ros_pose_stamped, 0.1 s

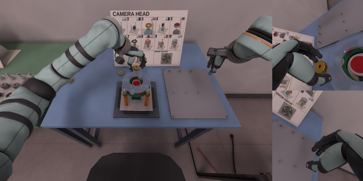R 448 -288 203, 0 0 -100, 94 -35 0, 23, tips 13 22 105, 20 57 105, 5 57 105. L 512 -3 149, -1 0 -100, -49 87 0, 39, tips 13 -14 105, 21 -65 105, 5 -65 106. Base. Head 0 48. Camera 131 -1 509, 58 0 -82, 0 -100 0
right_pose: {position: {x: 0.4477, y: -0.2877, z: 0.2030}, orientation: {x: 0.821, y: 0.571, z: 0.000, w: 0.001}}
right_gripper: {position: 0.0228}
right_thumb: {thumb_x: 0.0126, thumb_y: 0.0217, thumb_z: 0.1048}
right_index: {index_x: 0.0199, index_y: 0.0570, index_z: 0.1054}
right_middle: {middle_x: 0.0049, middle_y: 0.0571, middle_z: 0.1051}
left_pose: {position: {x: 0.5119, y: -0.0034, z: 0.1493}, orientation: {x: 0.251, y: -0.968, z: -0.001, w: 0.002}}
left_gripper: {position: 0.0386}
left_thumb: {thumb_x: 0.0131, thumb_y: -0.0136, thumb_z: 0.1045}
left_index: {index_x: 0.0205, index_y: -0.0650, index_z: 0.1053}
left_middle: {middle_x: 0.0050, middle_y: -0.0645, middle_z: 0.1057}
base: {forward: 0.0000, left: 0.0000, turn_left: 0.000}
head: {pan: -0.001, tilt: 0.839}

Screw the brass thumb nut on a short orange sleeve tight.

right_thumb: {thumb_x: 0.0126, thumb_y: 0.0218, thumb_z: 0.1048}
right_index: {index_x: 0.0200, index_y: 0.0577, index_z: 0.1055}
right_middle: {middle_x: 0.0049, middle_y: 0.0579, middle_z: 0.1050}
left_gripper: {position: 0.0346}
left_thumb: {thumb_x: 0.0131, thumb_y: -0.0166, thumb_z: 0.1045}
left_index: {index_x: 0.0195, index_y: -0.0620, index_z: 0.1053}
left_middle: {middle_x: 0.0050, middle_y: -0.0605, middle_z: 0.1057}
head: {pan: -0.002, tilt: 0.837}
